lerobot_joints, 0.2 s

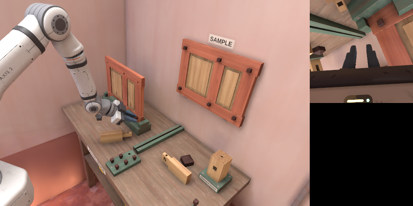R joints 10 54 111 -134 45 8, 653 -217 909, 55 -61 -56, 83 48 30, 21. Torso joints 608. Base. Camera -95 -546 1503, 82 24 -52, 31 -95 5
{"j1.pos": 9.7, "j2.pos": 53.9, "j3.pos": 111.4, "j4.pos": -133.6, "j5.pos": 44.8, "j6.pos": 8.3, "grip.pos": 19, "t1.pos": 607.7, "forward.pos": 0.0, "left.pos": 0.0, "turn_left.pos": 0.0}

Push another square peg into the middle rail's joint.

{"j1.pos": 10.1, "j2.pos": 51.0, "j3.pos": 112.4, "j4.pos": -127.2, "j5.pos": 41.5, "j6.pos": 11.8, "grip.pos": 19, "t1.pos": 607.7, "forward.pos": 0.0, "left.pos": 0.0, "turn_left.pos": 0.0}
